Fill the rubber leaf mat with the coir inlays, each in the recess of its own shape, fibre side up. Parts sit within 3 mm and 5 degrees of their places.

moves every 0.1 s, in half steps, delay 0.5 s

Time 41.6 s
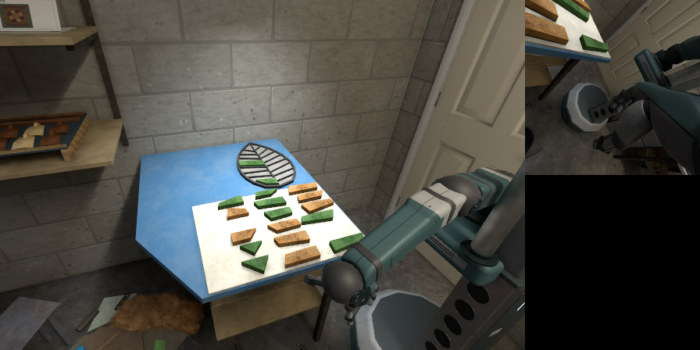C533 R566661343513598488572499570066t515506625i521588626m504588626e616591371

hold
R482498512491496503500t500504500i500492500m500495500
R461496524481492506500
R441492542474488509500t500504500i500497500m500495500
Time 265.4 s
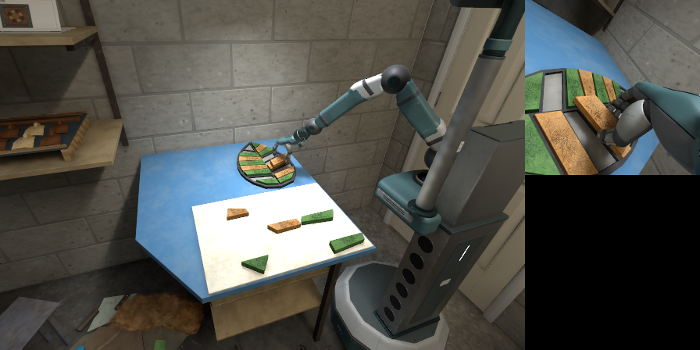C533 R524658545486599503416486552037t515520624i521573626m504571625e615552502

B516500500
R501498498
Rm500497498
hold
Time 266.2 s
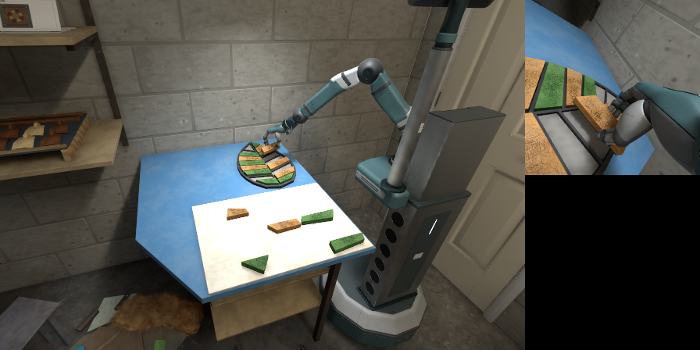C533 R515658571486599503416486552037t515520624i521573626m504570625e607552525

R503518495
R503520495
R502516497
R502508497502500501500
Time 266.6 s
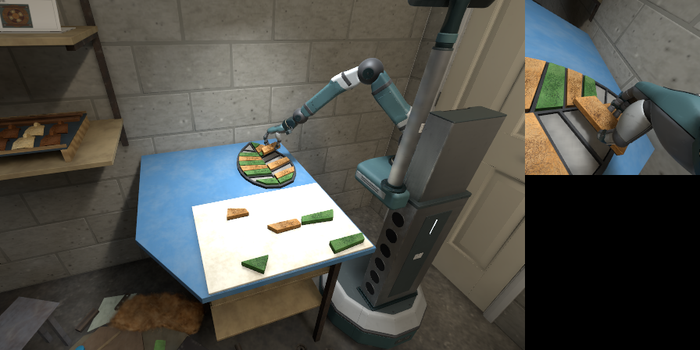C533 R515658570486599503416486552037t515520624i521573626m504570624e607552525

R501502498
hold
R500500500500500500500
hold
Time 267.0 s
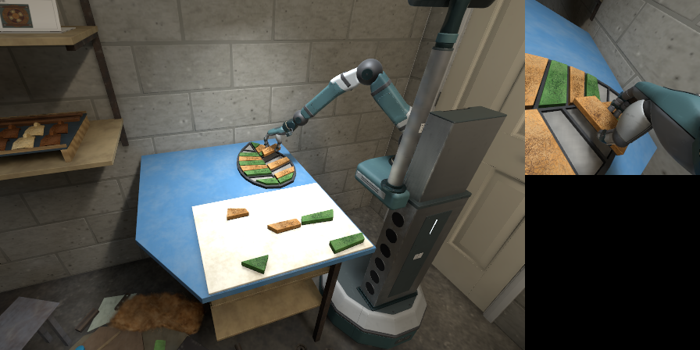C533 R516662570486599503416486552037t515520624i521573626m504570624e606554526

hold
R500498500
hold
R500500500
R499506502
R497514501
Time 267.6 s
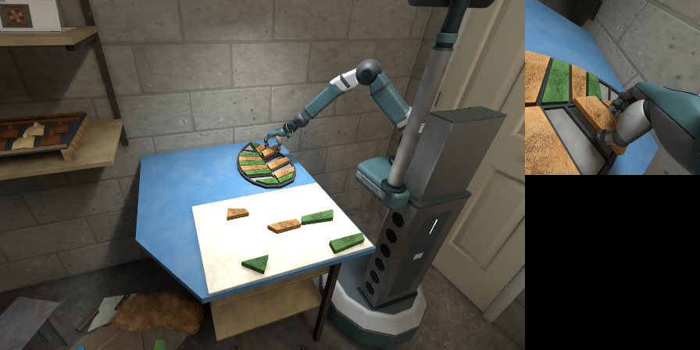C533 R516662569485599504416485551037t515520624i521573626m504570624e606554526

R497518501
R498520499
R500518500
R500514500
R503508499
R504502498t501508499i500494499m500499500
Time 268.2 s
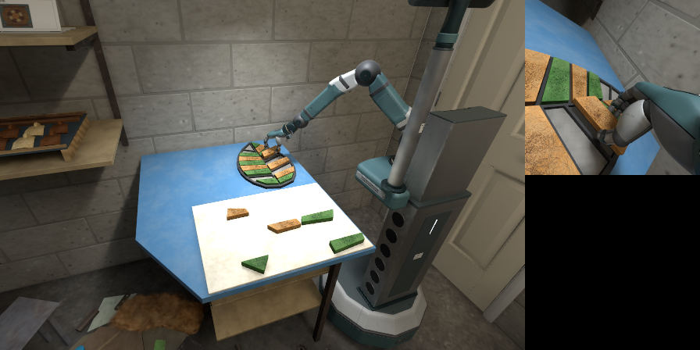C533 R515665569485599504415486551037t515520624i521573626m504570624e605555526

Rt500503500i500498500
Rt500499500i500501500m500501500
R500500500t500497500i500503500m500503500
Rt500495500i500505500m500505500
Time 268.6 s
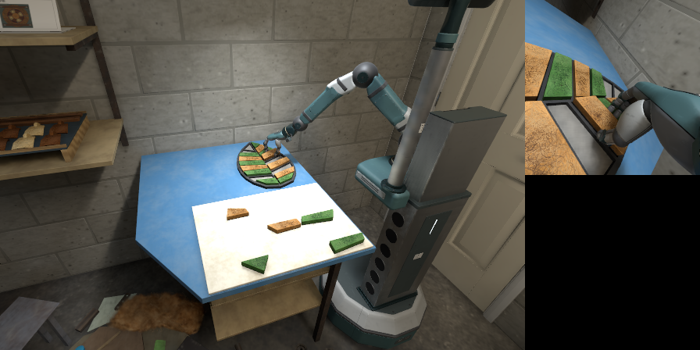C533 R515668569485599504415485551037t515520624i521573626m504570624e603557527

Rt500494500i500506500m500507501
Rt500497500m500506501
hold
R500498500m500502500
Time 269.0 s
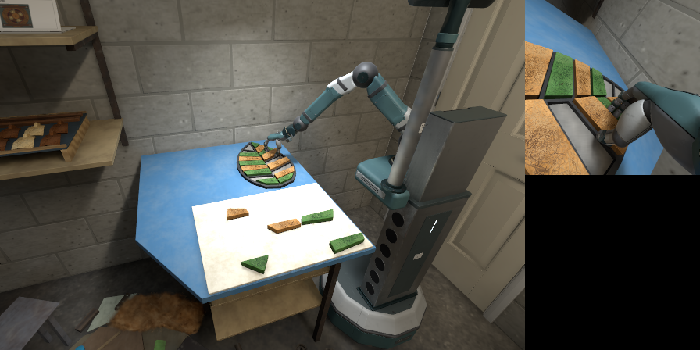C533 R516668569485599504415485551040t515518625i521575626m504572624e604556527

R500484500i500500499
R500468500
R501462498
R500466500
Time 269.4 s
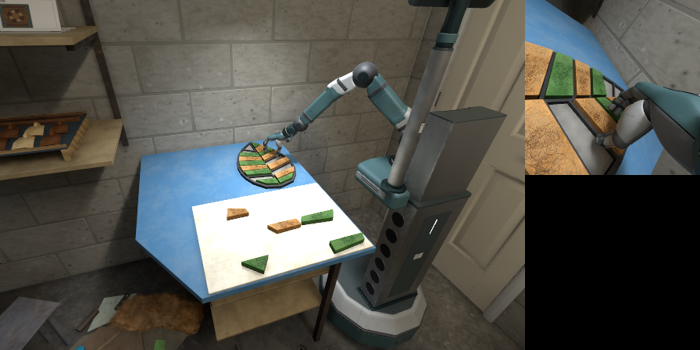C533 R516668569485599504415485551051t515513625i521580626m504579625e604556527

R500482500
hold
hold
R484500481499494497500t500494500i500506501m500506500
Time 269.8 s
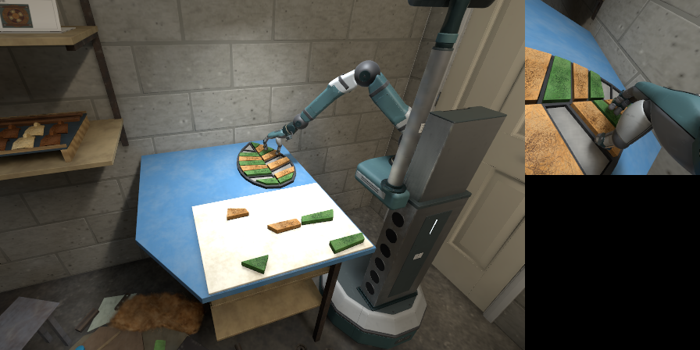C533 R516663569485599504416485551051t515513625i521580625m504580625e606554526

R464500460499490497500t500483500i500518501m500518500
R445502435501484496500t500480500i500518501m500522500
R433500414501478496500t500484499
R429502399503474495500i500506499
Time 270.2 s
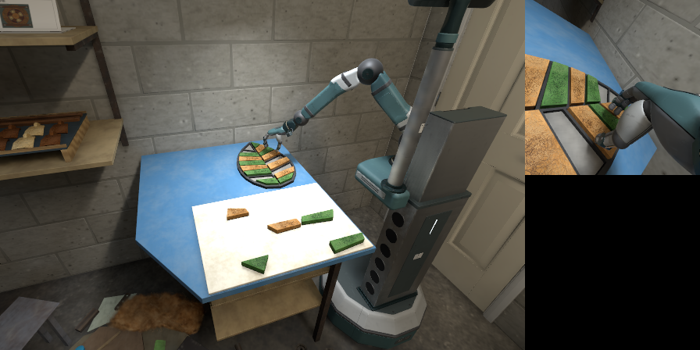C533 R516660569485599504415485551051t515513625i521580625m504580625e607553525

R429502392503474495500
R434502388501474496500
R437500383501476496500
R445500379502474497500
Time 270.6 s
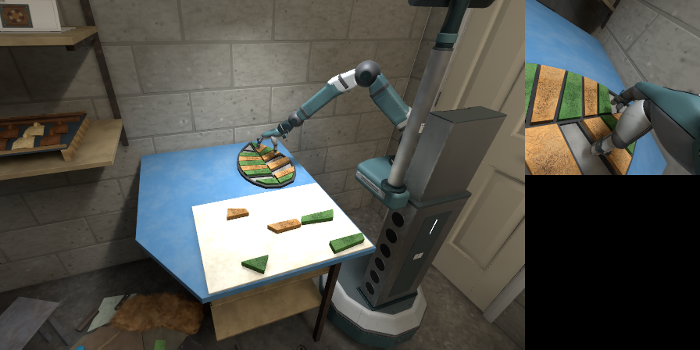C533 R506660557488599502410488542092t515493625i521600626m504601626e602555521

R449500377502474497500
R456502374502476497500
R461502373502476497500
R467500372502476497500
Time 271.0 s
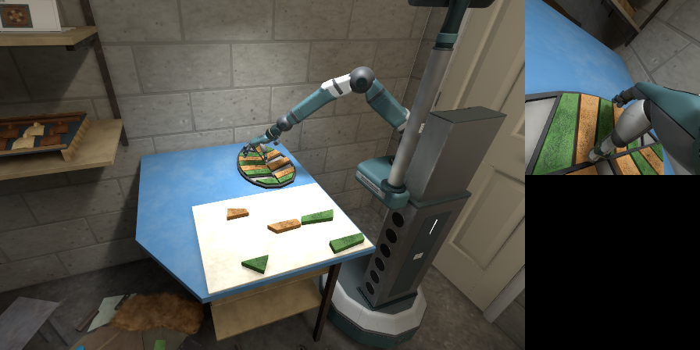C533 R492661534492600502403491524096t515491624i521602625m504603625e595560513

R473500371502476497500
R479500369502476497500
R485500368502474497500
R492500368504474498500
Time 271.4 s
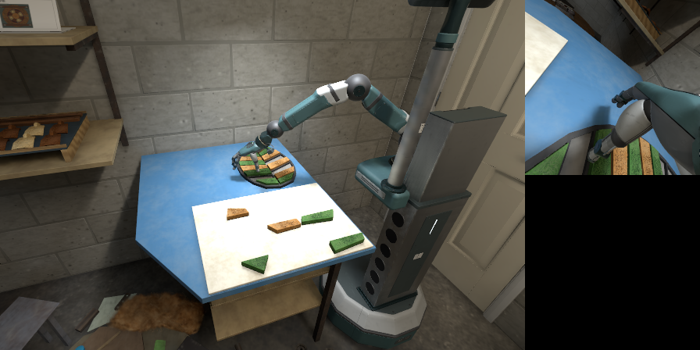C533 R482661509494600503400494505096t515491624i521602625m504603625e590565503

R498500370502476497500
R502500377502478497500
R503500390502480497500
R506500414501484498500
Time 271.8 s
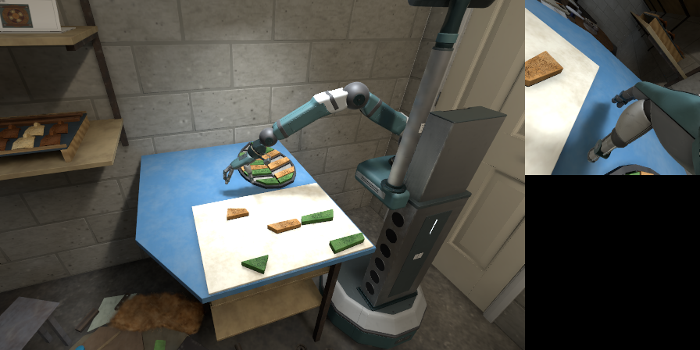C533 R477661482496600504401497487096t515491624i521602625m504603625e586569493

R508500435501488498500
R505498465
hold
R501500498
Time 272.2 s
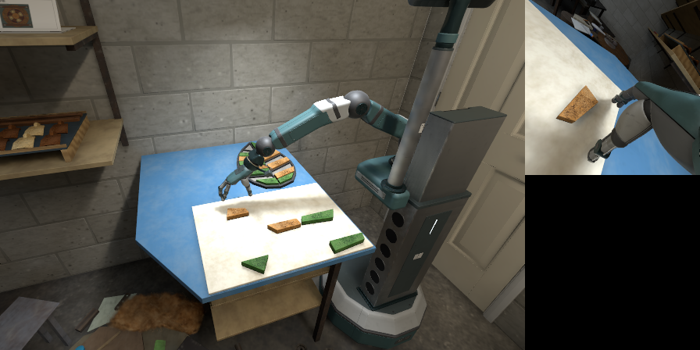C533 R477661458498600507404500471096t515491624i521602625m504603625e585574482

hold
R501500498
hold
R500504500
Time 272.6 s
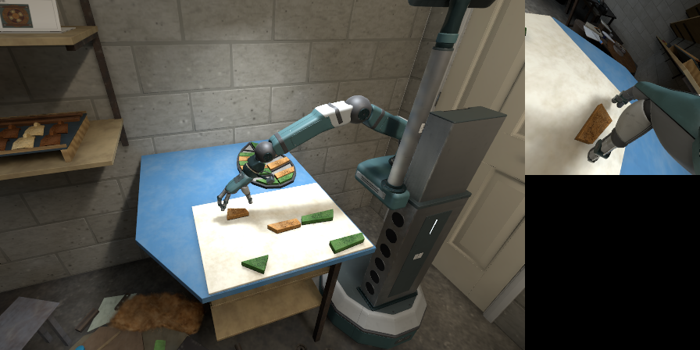C533 R478661449498600507406501466096t515491624i521602625m504603625e585576479

R500512500
R500522500
R501530503499500502500
R501528503
R502520501
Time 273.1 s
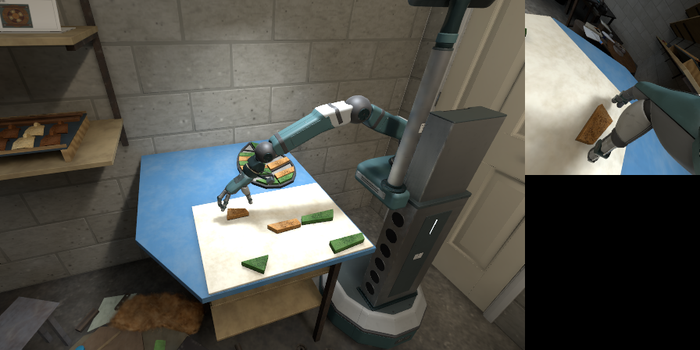C533 R478662449498600507406501466096t515491624i521602625m504603625e585576479

R500512500
R500506500
hold
Rt500507500i500496500m500494500
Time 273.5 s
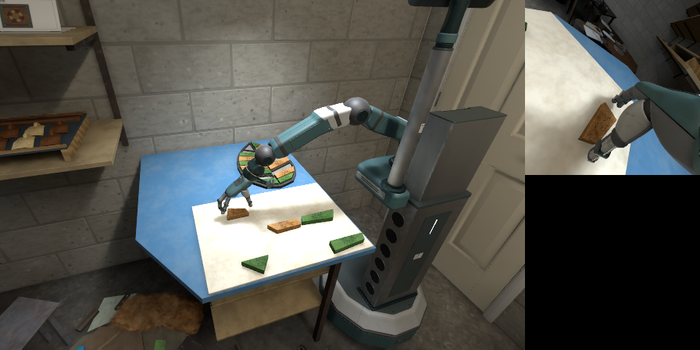C533 R478667449498600507406500466096t515491624i521602625m504603625e584578479

Rt500513500i500490500m500488500
Rt500513500i500489500m500488500
Rt500512500i500490500m500488500
Rt500502500i500501500m500501500
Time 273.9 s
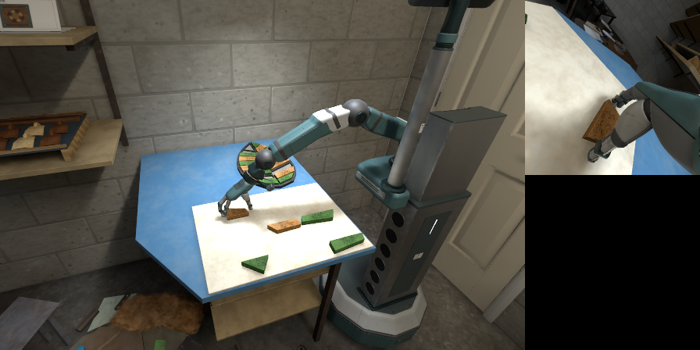C533 R478669449498600507406500467096t515491624i521602625m504603625e583579478

Rt501506501i500498501m500502500
Rt501510501i500495501m500501500
Rt501511501i499492501m500498500
Rt500509500
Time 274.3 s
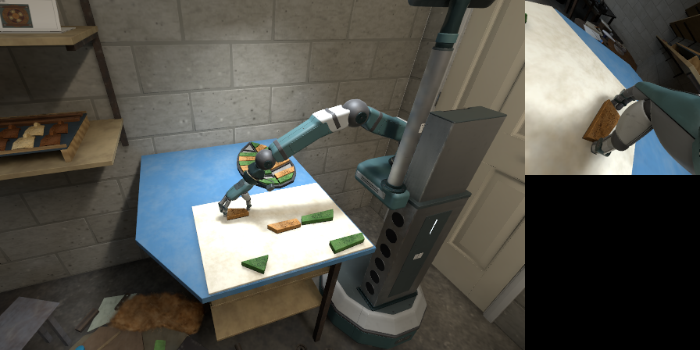C533 R478669449498600507406500467075t515502624i521593625m504591625e583579478

Rt500509500i499491501m500497500
hold
Rm500498500
hold
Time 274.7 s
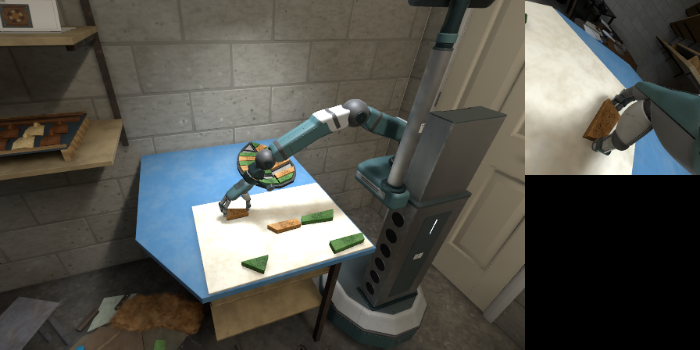C533 R478669449498600507406500467073t515505625i521595626m504591625e583579478

R500496500
R500480500
R501462503
R505454518500502500500
R513456538501504498500
R523472565501508498500
R532484583502510497500
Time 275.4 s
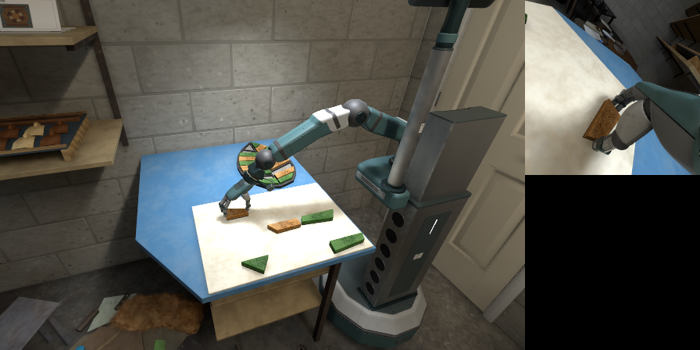C533 R478668449498600507406500467072t515505625i521594626m504590625e584578478

R540494593501512496500
R544496594501514496500
R550498593501514496500
R555498592502512494500
